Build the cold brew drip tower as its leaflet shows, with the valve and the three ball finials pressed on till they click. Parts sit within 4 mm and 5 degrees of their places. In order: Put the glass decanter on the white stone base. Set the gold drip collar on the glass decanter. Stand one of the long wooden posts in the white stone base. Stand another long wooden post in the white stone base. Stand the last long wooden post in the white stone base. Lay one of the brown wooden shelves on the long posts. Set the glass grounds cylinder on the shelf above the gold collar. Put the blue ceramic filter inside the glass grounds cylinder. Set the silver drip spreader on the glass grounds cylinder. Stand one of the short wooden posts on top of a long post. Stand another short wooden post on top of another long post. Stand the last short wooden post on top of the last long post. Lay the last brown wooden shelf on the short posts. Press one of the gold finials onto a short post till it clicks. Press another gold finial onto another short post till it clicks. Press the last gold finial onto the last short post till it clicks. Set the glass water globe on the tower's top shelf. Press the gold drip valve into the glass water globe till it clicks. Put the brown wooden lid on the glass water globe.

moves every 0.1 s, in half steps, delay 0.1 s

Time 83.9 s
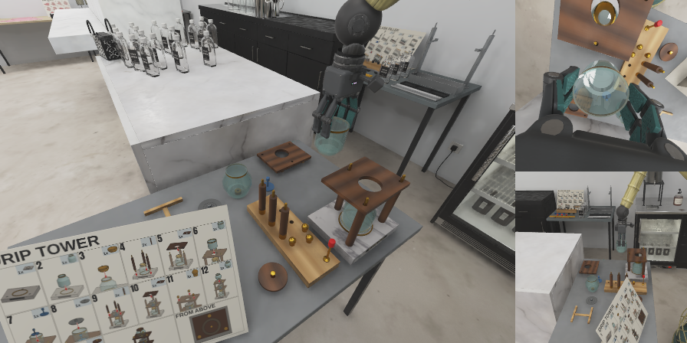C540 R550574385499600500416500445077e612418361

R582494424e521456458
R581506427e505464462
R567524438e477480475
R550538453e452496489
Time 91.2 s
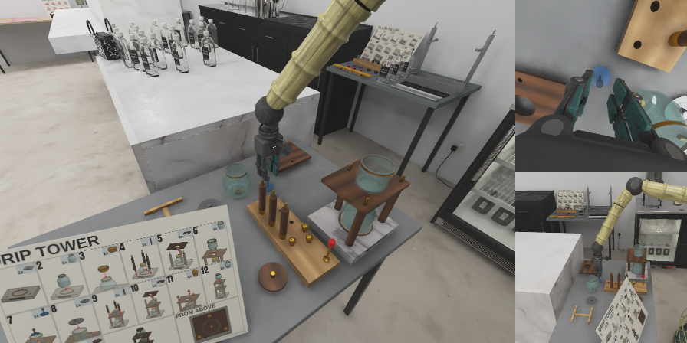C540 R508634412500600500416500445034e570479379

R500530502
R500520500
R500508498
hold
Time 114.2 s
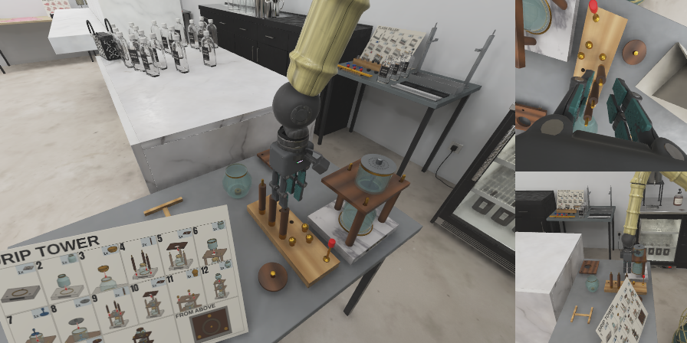C540 R517605353501600500416500445034e556433349

R498564500
R500566498
R500556498
R500540498
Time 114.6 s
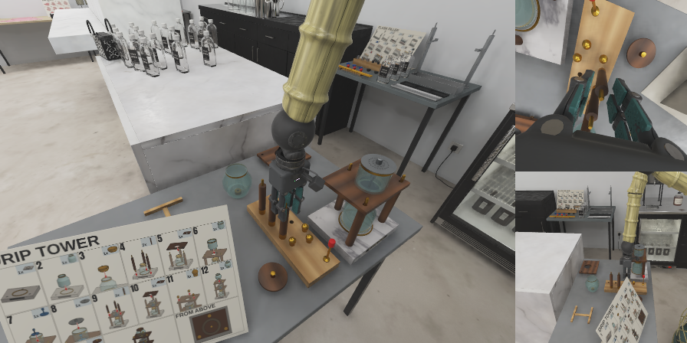C540 R517617353501600500416501445034e548442349

R501526498
R500512500
hold
hold
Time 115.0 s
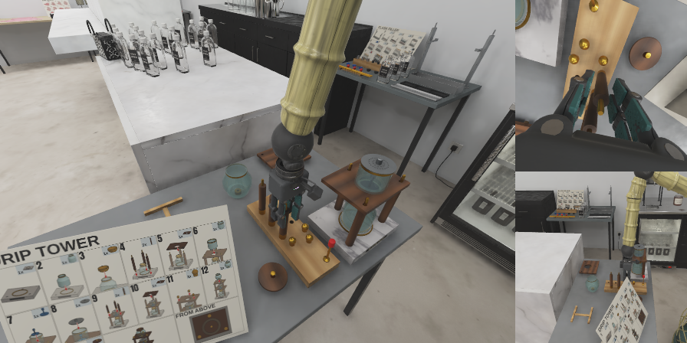C540 R517622353501600500416500445034e543447348

R500498500500500500466
hold
hold
hold
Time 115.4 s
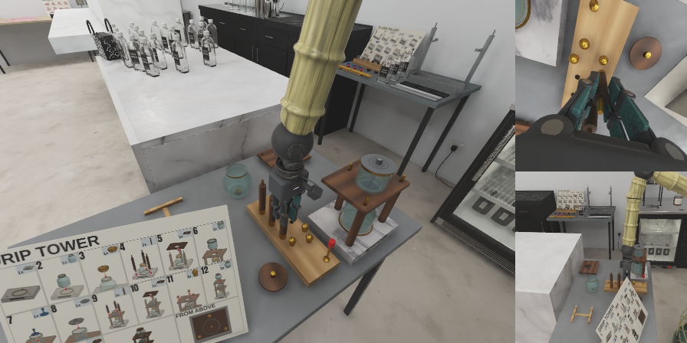C540 R517622353500600500416500445019e543447348

hold
hold
R500486500
R502470500
R504444499e538454505
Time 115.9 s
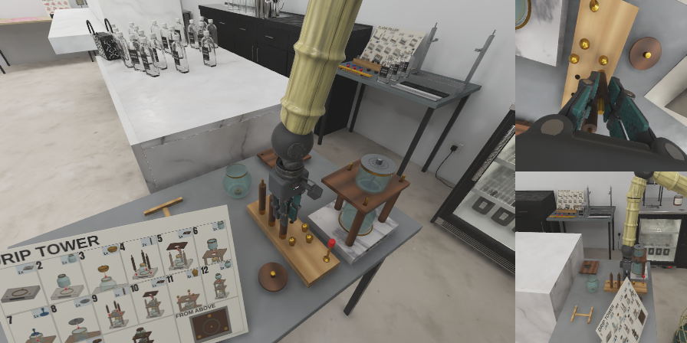C540 R517621353500600500416500445018e544446348

R508424500e557438507
R523410503e574428507
R539408507e586424508
R548408511500500500500e596426507
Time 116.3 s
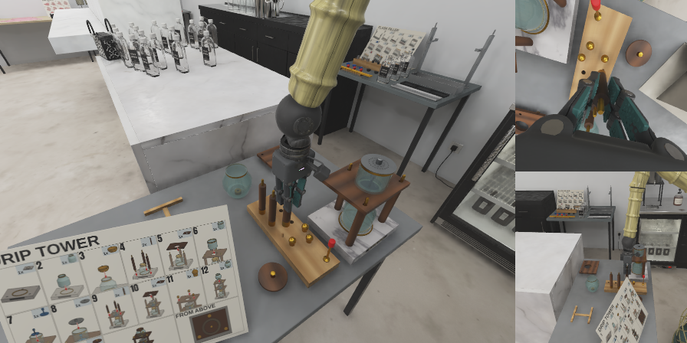C540 R519605353500600500416500445018e555433349

R552410512
R554410511
R558412510
R561414512e617444498
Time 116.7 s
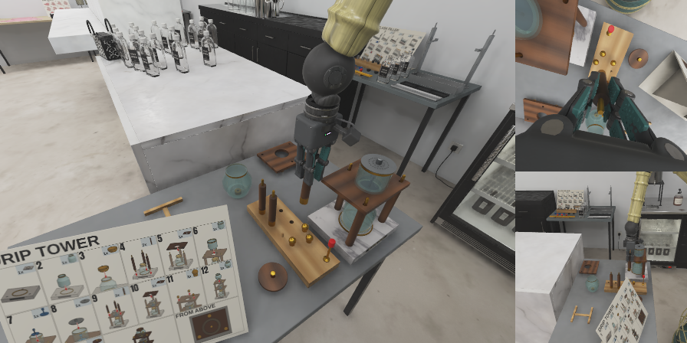C540 R530585356499600500416500445018e577417349

R563416513e622450495
R567420514e621456489
R572426515e622460485
R578432516e623468480
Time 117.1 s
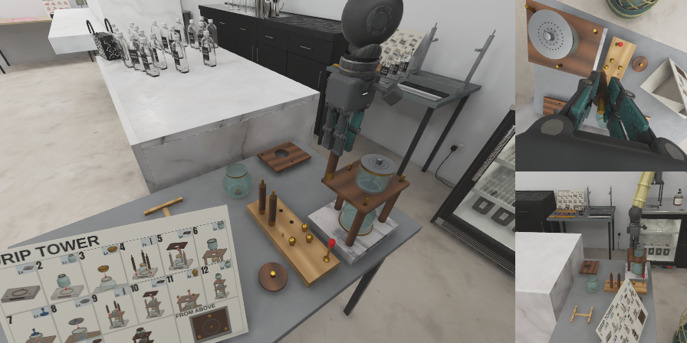C540 R544567358499600500417499445018e604405347

R585438518e622474476
R594452520e616480476
R598468521e570470456
R600490523501502498500e505456435
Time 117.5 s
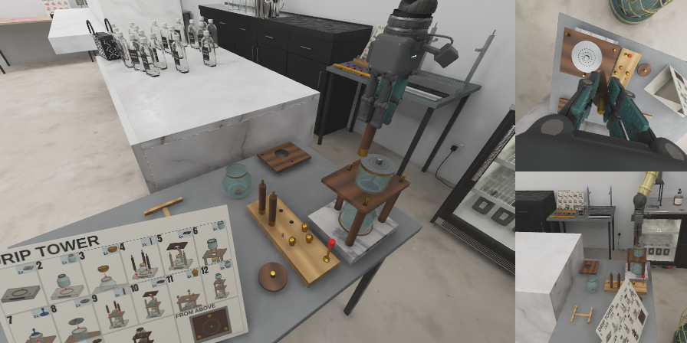C540 R562554362499600500417499445018e632399342

R596508522e471460441
R587532518e473486482
R578554518
R560570516
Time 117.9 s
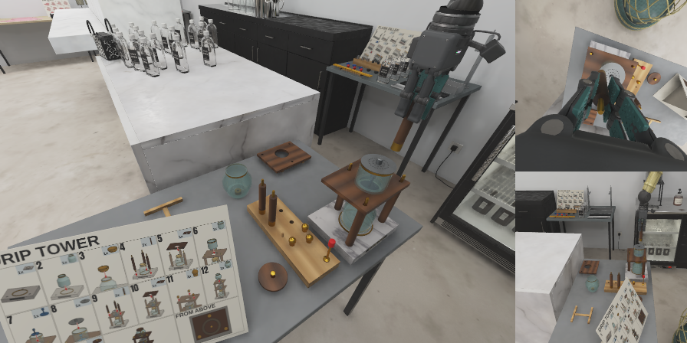C540 R583556366499600500416499445018e632393333

R534570512
R511552503
R501532496
R500512492
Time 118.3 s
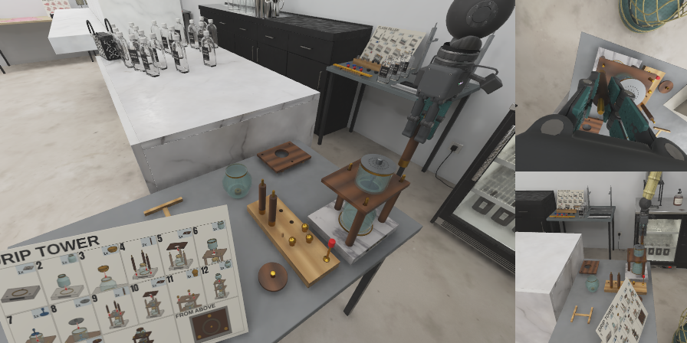C540 R592570369500600500416499445018e624399342

hold
hold
hold
hold
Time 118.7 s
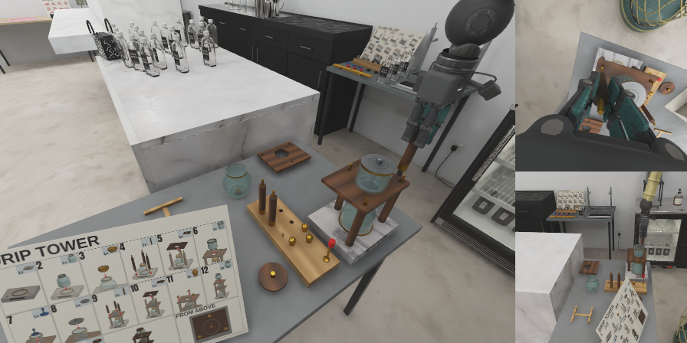C540 R592572368500600500416500445018e621400343

hold
R497496495
hold
hold
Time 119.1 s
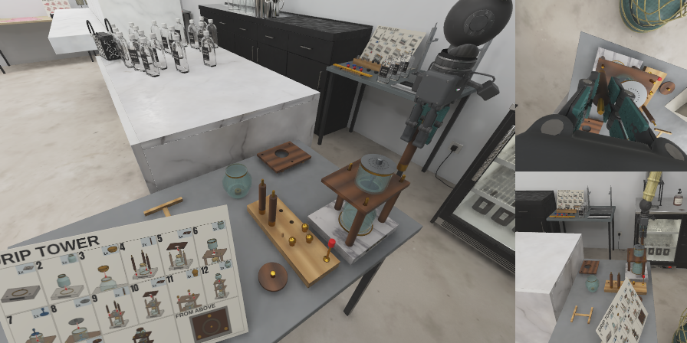C540 R592572368500600500416500445018e621400343

hold
R499500496
R502500493
R504502493
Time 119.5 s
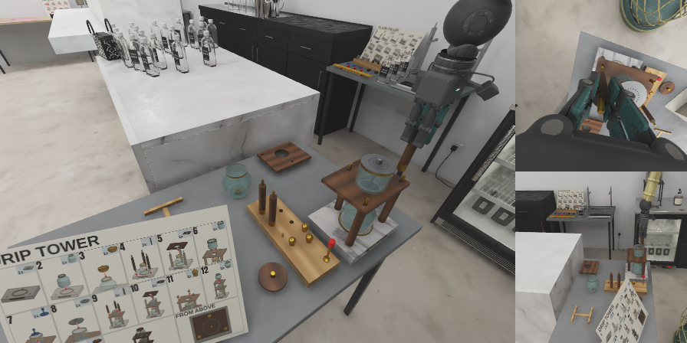C540 R592572368500600500416500445018e621400343

R506504492
R506504492
R506504492
R506504492
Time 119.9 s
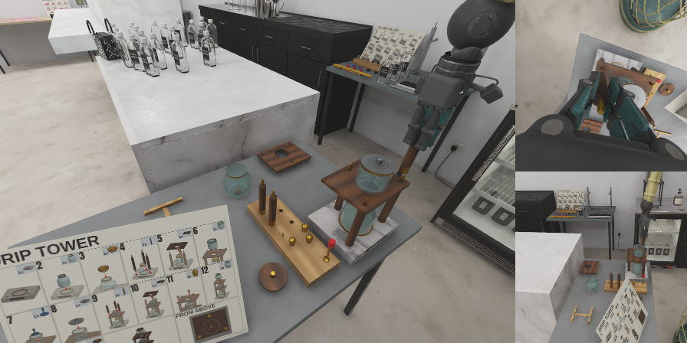C540 R593573367500600500416500445018e620400343

R504506493
R501508496
R500508498
R500508498
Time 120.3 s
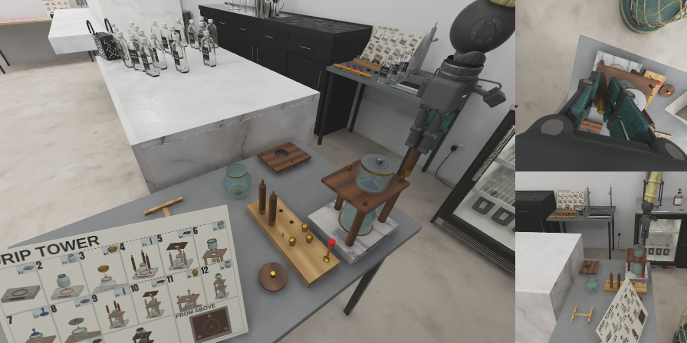C540 R594575366500600500416500445018e618401344

R500510498
R500510498
R500510500
R500510500
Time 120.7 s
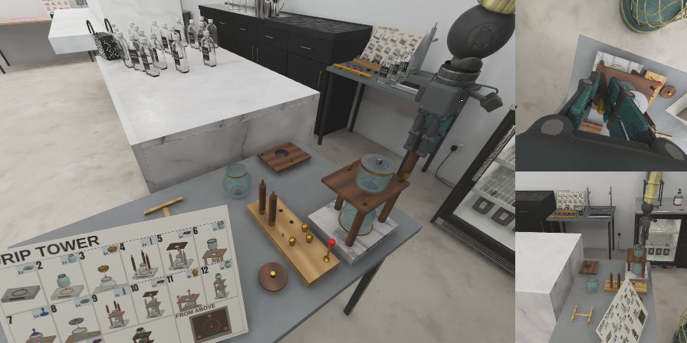C540 R594577366500600500416500446018e614402345

R500510498
R500510498
R500508498
R500508500
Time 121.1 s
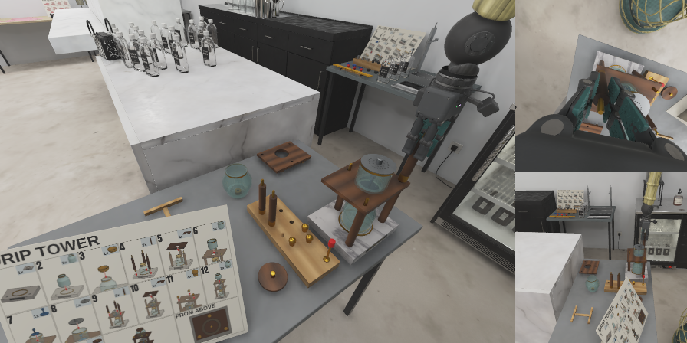C540 R594579366500600500416500446018e612404347

R500508500
R500506498
R500500498
hold
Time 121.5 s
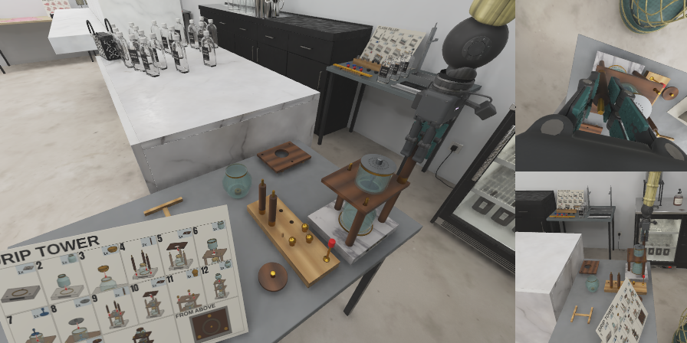C540 R594581366500600500416500446018e610405348

hold
hold
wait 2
R500500500500500500514
hold
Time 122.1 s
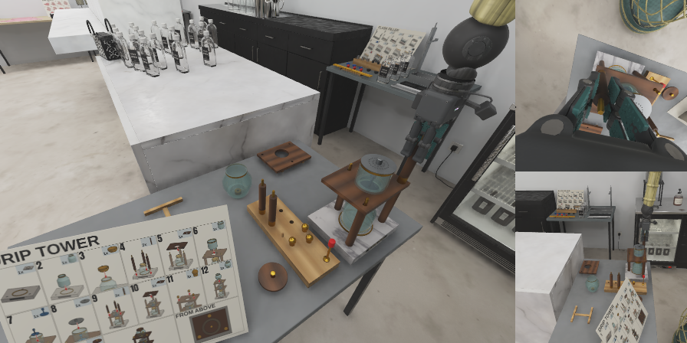C540 R594581366500600500416500446019e610405348

hold
hold
R500498498
hold
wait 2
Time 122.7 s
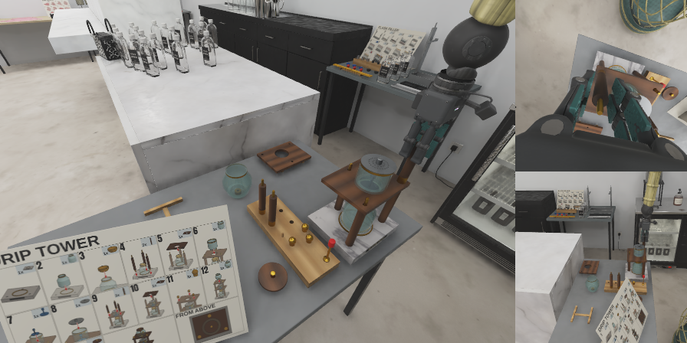C540 R594581366500600500416500446032e611405348

hold
hold
R502500500
hold
R500500500
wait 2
R500488498
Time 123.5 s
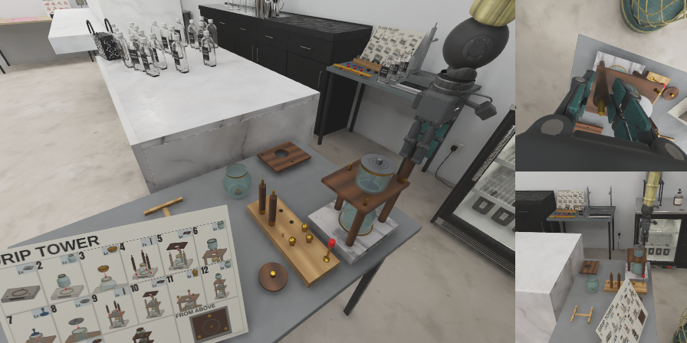C540 R594581366500600500416500446032e611405348

R500470498
R501444498
R500424498
R497418497
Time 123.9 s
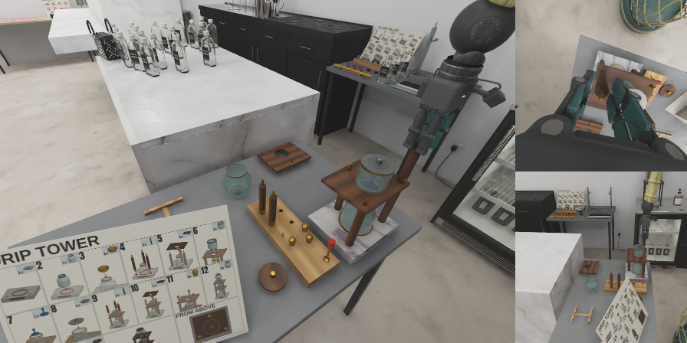C540 R594572366500600500416500446032e618400343

R487424497500500498503
R459446500
R430472501
R409496500
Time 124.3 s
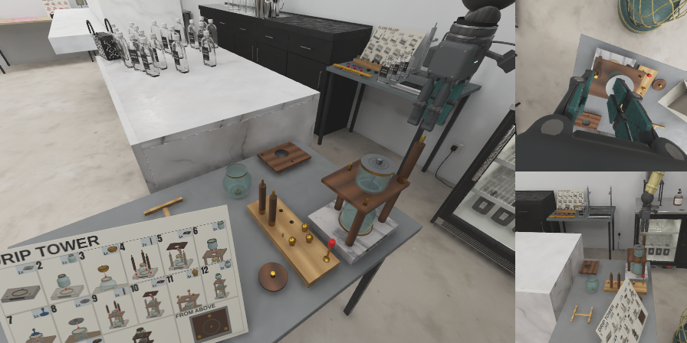C540 R588558366500600501416500445035e630392332

R401514498
R398524496e421524530
R400532496e421530532
R404538497e414534527
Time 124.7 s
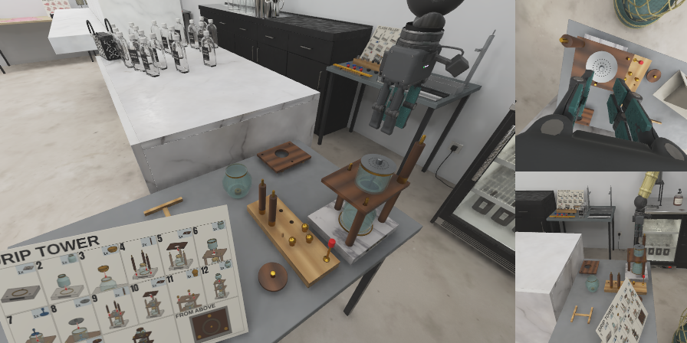C540 R567561365502600500416501445035e614395335

R404542497e411536524
R404546497e411540524
R406550496e411544522
R411552497499498504500e414548519
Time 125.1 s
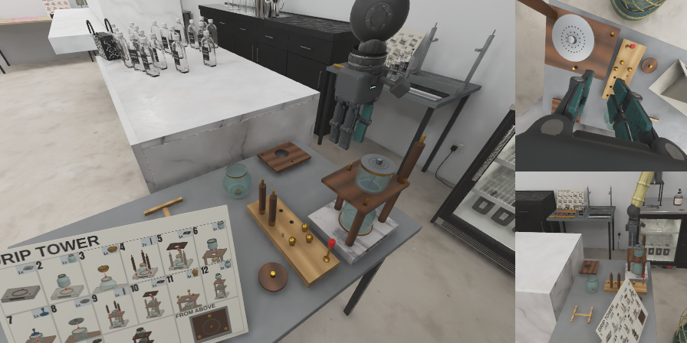C540 R544572365502600500416501446035e588405341

R411554497e416550517
R413558497e417554514
R415560496e418558512
R417564496e422562511
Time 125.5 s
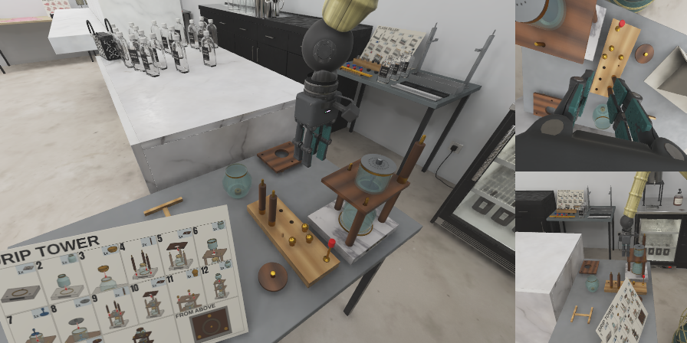C540 R525584365501600500416500445035e570417344

R423566496e426564510
R437564497e436562509
R452558499e448554507
R471546499e465542507
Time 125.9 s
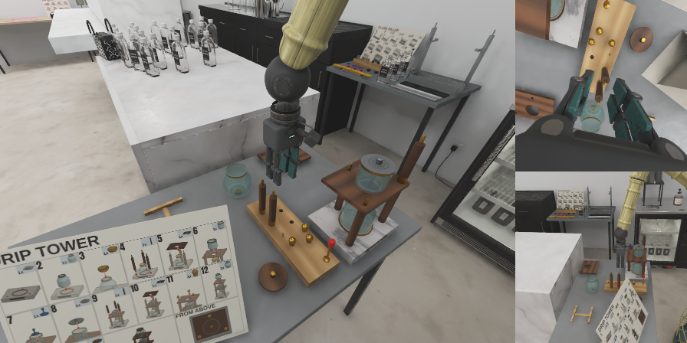C540 R511598364501600500416500445035e555430346

R487530499
R496514499
hold
hold
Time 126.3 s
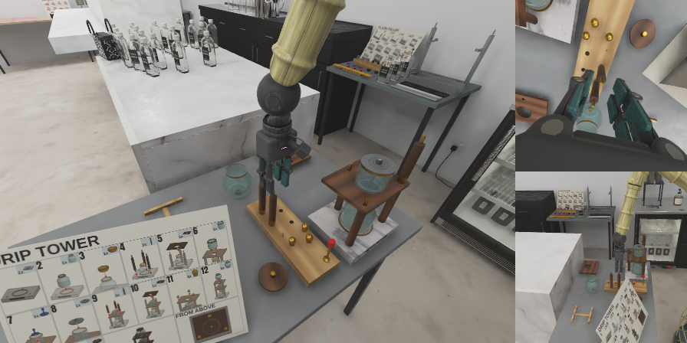C540 R509602364500600500416500445035e553434347

hold
R500512500
R500526500
R500548500
R500564500
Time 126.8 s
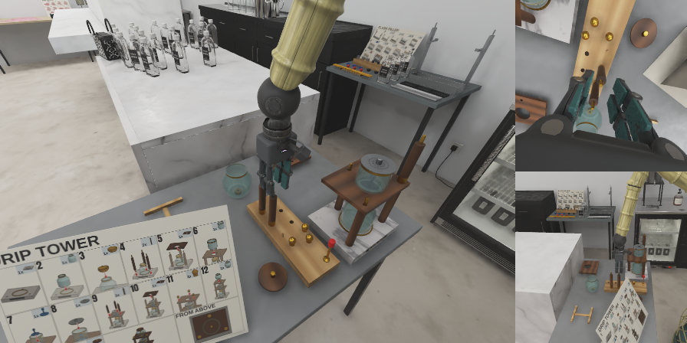C540 R509606364500600500416500445035e549438348

R500566498
R500556498
R501540498
R501524498
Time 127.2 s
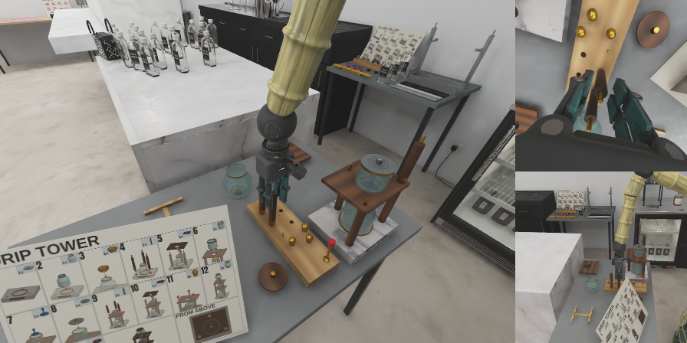C540 R509618364500600500416500445035e544447349

R500510500
hold
hold
R500498500500500500465
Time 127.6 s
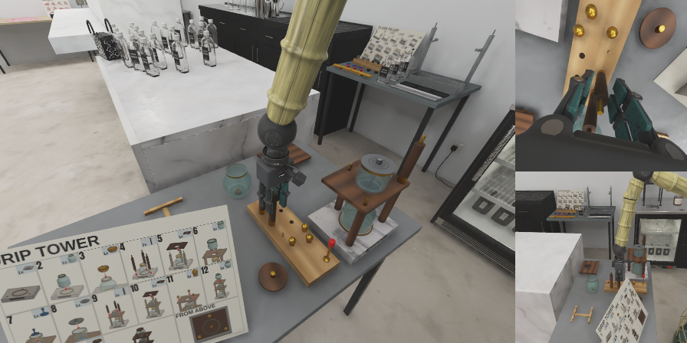C540 R509622364500600500416500445035e543450349

hold
hold
hold
hold
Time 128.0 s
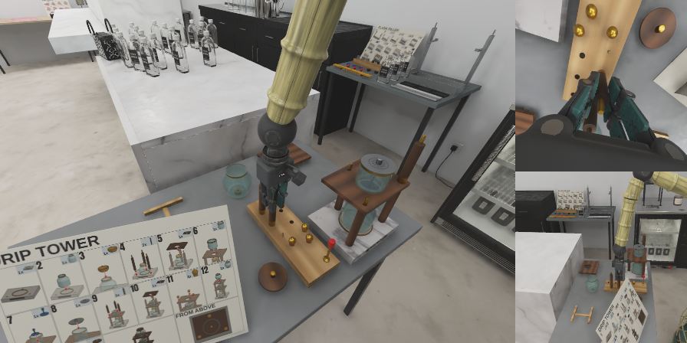C540 R509622364500600500416500445018e543450350

hold
R500486498
R500468498
R504444499
